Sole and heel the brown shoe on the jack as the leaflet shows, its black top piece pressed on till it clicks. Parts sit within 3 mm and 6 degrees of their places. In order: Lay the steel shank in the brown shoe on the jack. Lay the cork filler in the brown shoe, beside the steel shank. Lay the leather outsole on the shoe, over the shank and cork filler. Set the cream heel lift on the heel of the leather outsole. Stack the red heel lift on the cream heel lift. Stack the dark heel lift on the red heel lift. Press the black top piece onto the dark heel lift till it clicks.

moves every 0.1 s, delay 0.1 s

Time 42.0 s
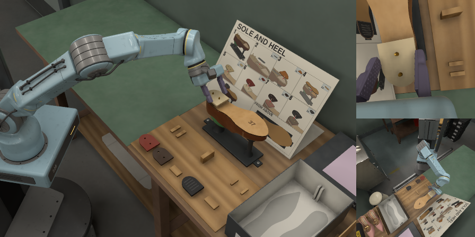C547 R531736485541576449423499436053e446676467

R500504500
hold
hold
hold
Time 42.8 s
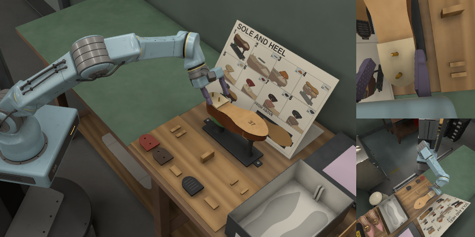C547 R531738485541576449423499436062e446676467

R500498499
R499494499
R497486498e495494497
R493477497e490489495
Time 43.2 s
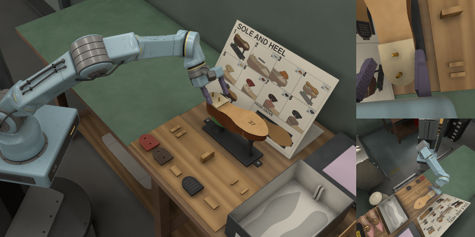C547 R531735485541576449423499436062e445675467

R482478493500500500497e482481492
R468487488e473474487
R458499484501500501500e468473484
R456509483e468476485
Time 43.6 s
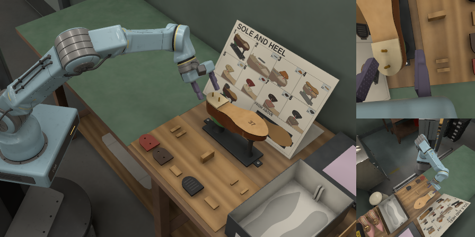C547 R521729481541576450423499436059e438667463

R457517484502500501500e471480486
R458521484502501501500e475484488
R458524484502501502500e478487490
R460526485e481489491
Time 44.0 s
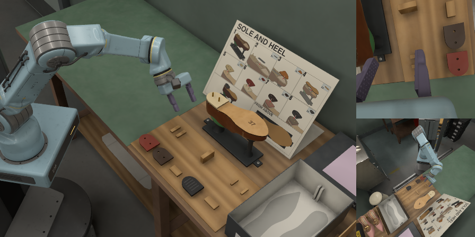C547 R499738473539578452423500437059e423657456

R462526485501500501500e484492493
R463528486501500501500e487494493
R465529486501500501500e492497493
R466531487501500501500e497500493
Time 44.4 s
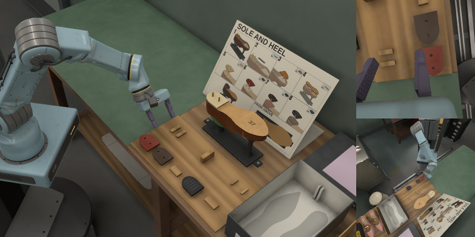C547 R483750467539579453423500436059e417654453

R473528490501501501500e502504493
R482523493
R491516496
R496507499
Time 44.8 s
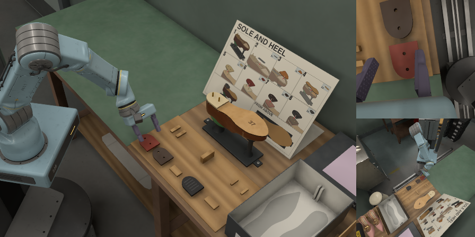C547 R474760463538580453422500437059e419656451

hold
hold
hold
R501507500
R500513500
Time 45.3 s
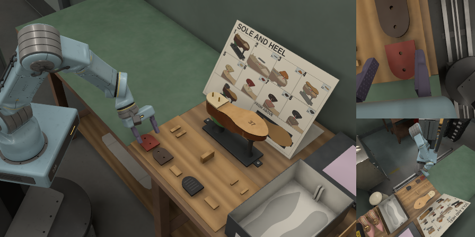C547 R474761464538580453422500437059e419656451

R500514500
R500510500
R500507500
R500504500
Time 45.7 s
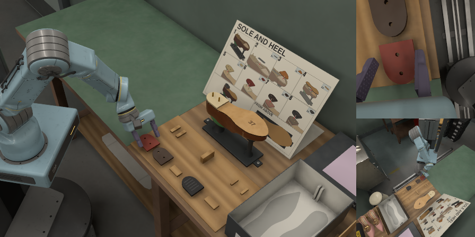C547 R474766463538580453422500437059e425660450

hold
hold
R499500500500499501491
hold
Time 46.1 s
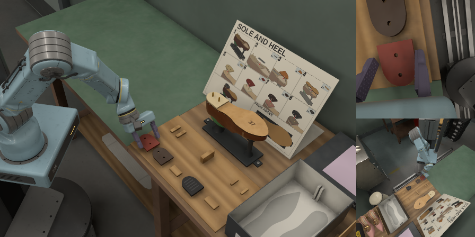C547 R474767464538580454423500437059e425660450

R500500500500500500500
hold
hold
R500500500500500500496
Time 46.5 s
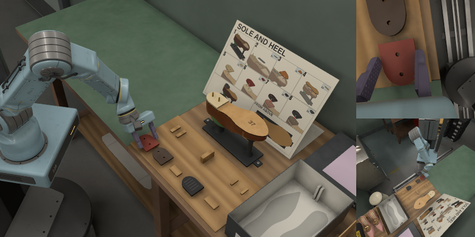C547 R474767464538580454423499436052e425660450

Re501502496
hold
hold
R504491502
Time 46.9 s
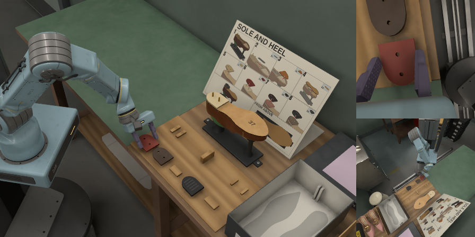C547 R474767463537580454423499436052e425661449

R509481503
R518472507
R527467511e491492507
R534466514e498497506
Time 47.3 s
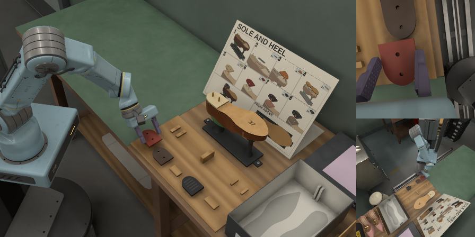C547 R480758466537580454423499436052e421657452

R536468513e504501506
R539470515e510504507
R540471515e514507507
R540473515e517509508
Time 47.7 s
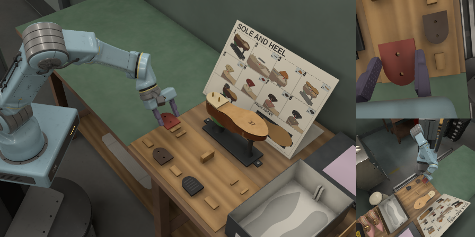C547 R496744472537580454423499437052e424658455

R541475515e520512509
R542477516e523515511
R543478517499499500500e526518513
R543482517e527521516
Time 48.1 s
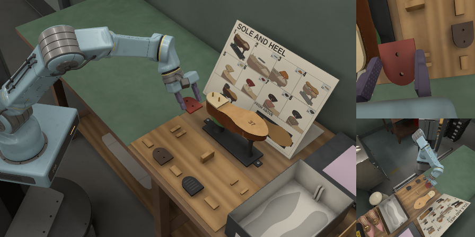C547 R512734478537580453423499437052e432663458

R542487515e528524517
R532498512
R520506507
R509506504
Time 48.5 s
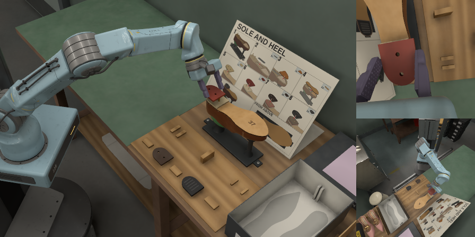C547 R530729485537580453423498436052e445674466

R503503501500500499500
hold
hold
R500501499
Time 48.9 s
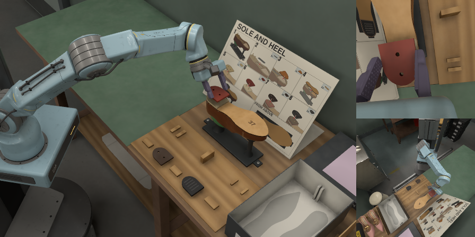C547 R531730486538580453423499436052e445674466

R500503499
R500505500
R500506500
R500508500
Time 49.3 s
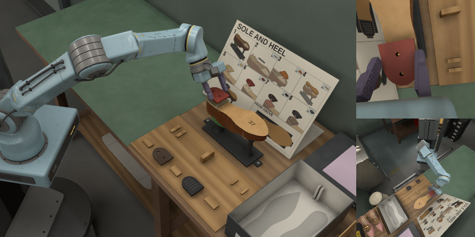C547 R531732485538580453423499436052e446675466

R500510500
R500509500
R500506500
hold
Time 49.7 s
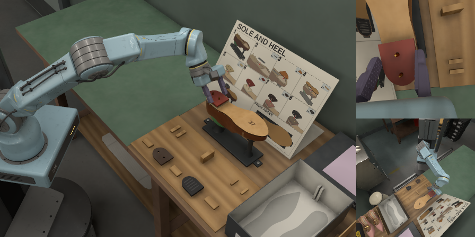C547 R531736485538580453423499436052e446676466

hold
hold
R500500500500500500510
R500500500500500500508
hold
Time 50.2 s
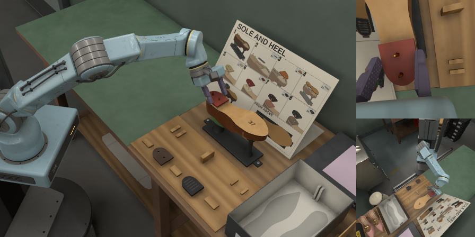C547 R531736485538580453423499436057e446676466

hold
R499497500
R499493499
R495487496
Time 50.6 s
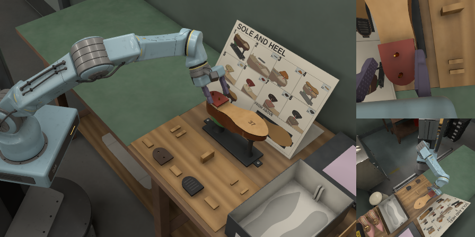C547 R531735485538580453423499436060e446675466

R489481491e487487491
R479485483500500500497e480481484
R469499474e473477478
R462511470e470478477
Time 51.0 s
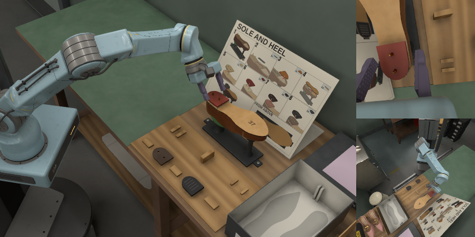C547 R526729481538580453423499436057e441670462

R462518469500501499500e471482479
R463522471e475485481
R464524472e478488483
R465527472499500500500e481491485
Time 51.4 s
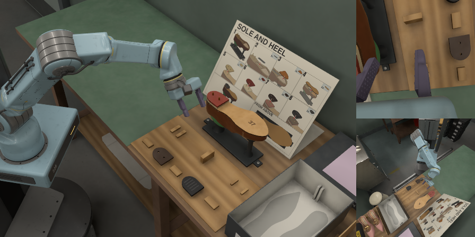C547 R508738467539579453423500436057e426660451

R466529472e484494486
R467531473e488497486
R468532474500501500500e492501486
R474530480e497504487
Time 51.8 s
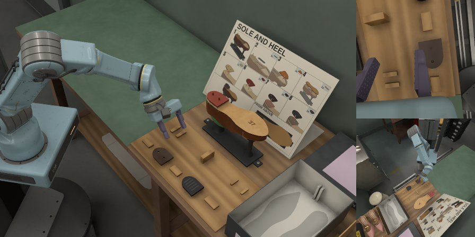C547 R493751454539579452423499436057e420659445

R482525486e502506489
R491517493e504506493
hold
R500501500
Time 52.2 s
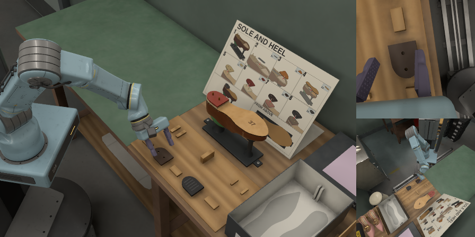C547 R486760449539579452423499437057e421661442

hold
hold
R500507500
R500514500
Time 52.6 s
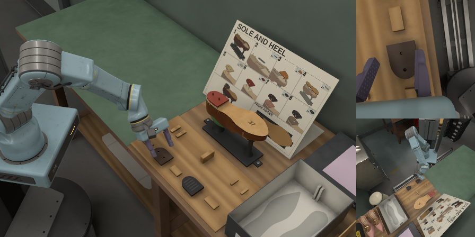C547 R486761449539579452423499437057e422662441

R500515500
R500510500
R500506500
R500504500
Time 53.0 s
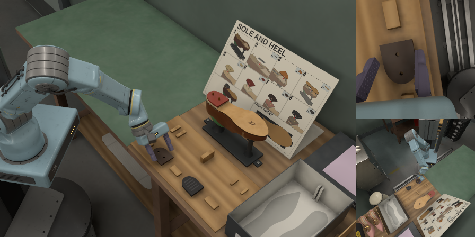C547 R486766449539579452423499437057e425665441

hold
R500501500
R500501500500500500490
hold
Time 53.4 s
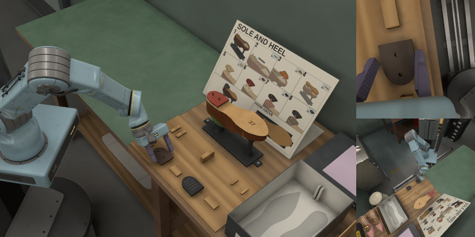C547 R486767449539579452423499437056e426665441

hold
hold
hold
R500500500500500500496
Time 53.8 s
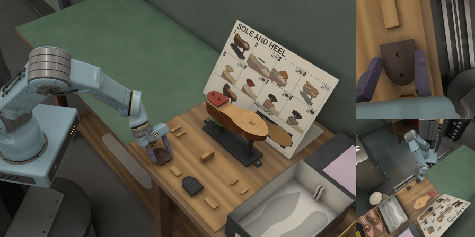C547 R486767449539579452423499437050e426665441

hold
hold
R503491502e496496500
R507481505e492491504
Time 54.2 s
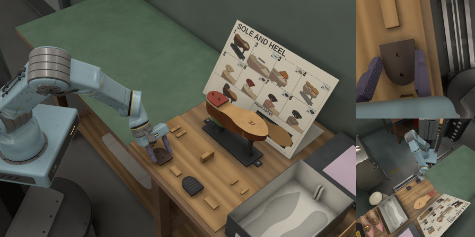C547 R486766450539579452423499437050e425664441

R514472511e492489511
R521468517e495490515
R526467521e500493515
R529467523e505497515
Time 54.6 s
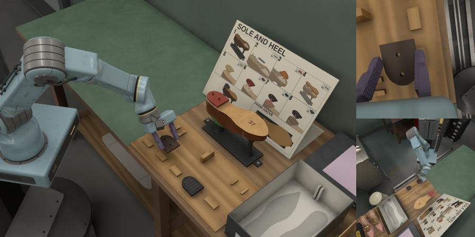C547 R495752456539579452423499437050e423660446

R531469525e509501515
R531471525e512504515
R532473526e515506515
R533474527e518508517
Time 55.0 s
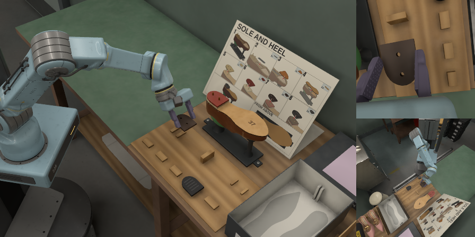C547 R509739467538579452423499437050e428662453

R534476527e521511518
R534479527499500499500e522514519
R534483527e524517521
R533487526
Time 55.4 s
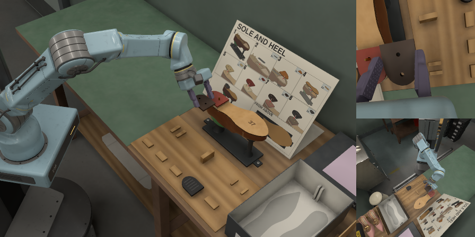C547 R524730479539578451422499437050e438668462

R525497519
R516507512
R507507505
R502502502
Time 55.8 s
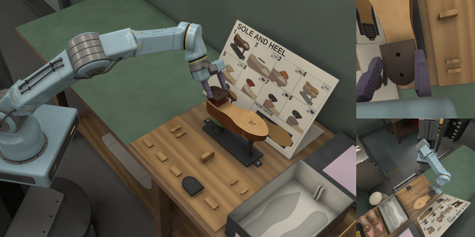C547 R532730485539578451422499437050e445674467

hold
hold
R500502500
R500504500
R500506500
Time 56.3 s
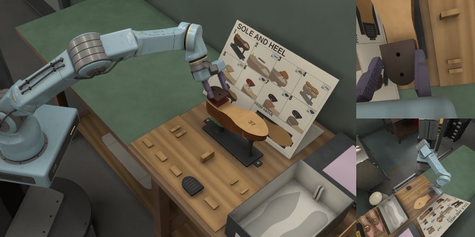C547 R532731486539578451422500437050e445674467

R500506500
R500506500
R500506500
R500505500
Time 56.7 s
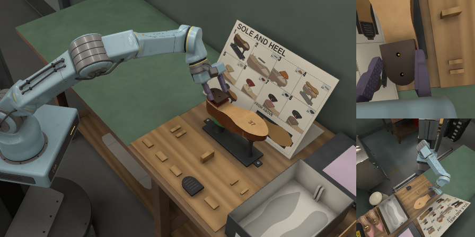C547 R532733486539578451422499437050e446675467

R500503500
hold
hold
hold
R500500500500500500510
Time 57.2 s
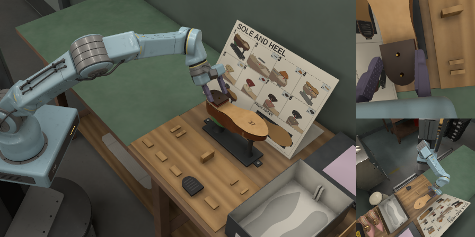C547 R532734486539578451423499437050e446675467

R500500500500500500508
hold
hold
R499498500
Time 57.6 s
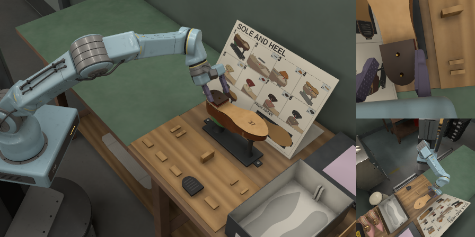C547 R532735486539578451423499437058e446675467

R499494499
R497489493
R494487484e491492487
R490491472500500500497e487490479
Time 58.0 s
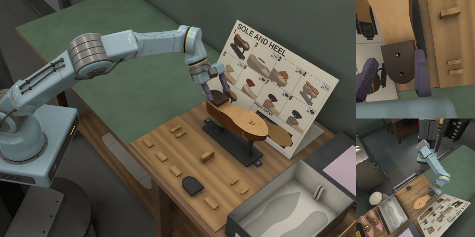C547 R531731483539578451423499437058e443673465

R487500460e482488473
R485507454499500499500e481489471
R485512454499500499500e482492471
R485515455499500499500e483494473
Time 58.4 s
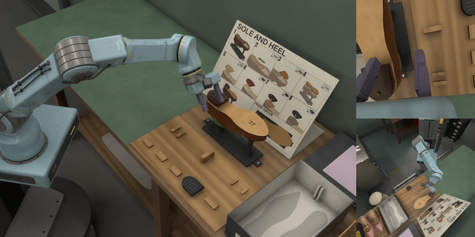C547 R525732466540577450423499437055e436668453

R485517455499500499500e484496474
R485519455499500499500e485498474
R485520456499500499500e487501475
R486522456499500499500e488503475
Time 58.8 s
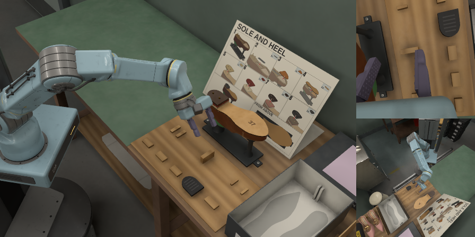C547 R518740446541576449423500437055e429667441

R486524457499500499500e490505476
R486527459e492507476
R487529463499500499500e495510477
R490527471e498512480
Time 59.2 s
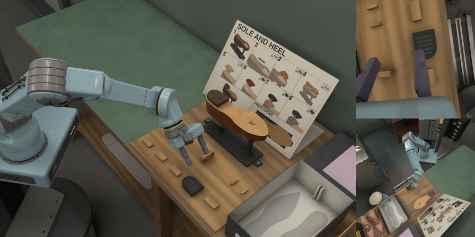C547 R512751428542574448423500436055e425670431

R494524482
R497517491
hold
hold
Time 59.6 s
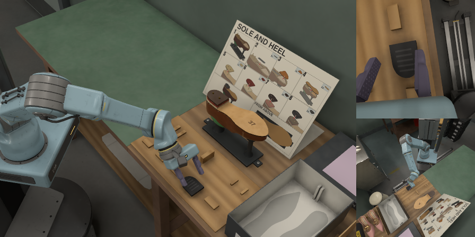C547 R510760421543574448423500436055e426674427

R500500500
hold
hold
R500507500
R500514500
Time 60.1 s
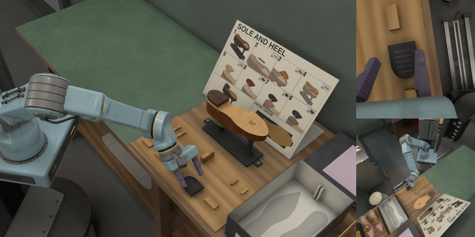C547 R509761421543574448423500436055e427674427

R500515500
R500510501
R500506500
R500504500
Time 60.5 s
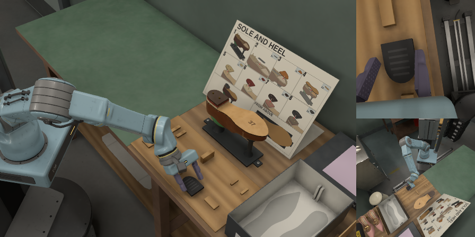C547 R509766421543574448423500436055e429677426

R500502500
hold
R500500499500500500487
hold
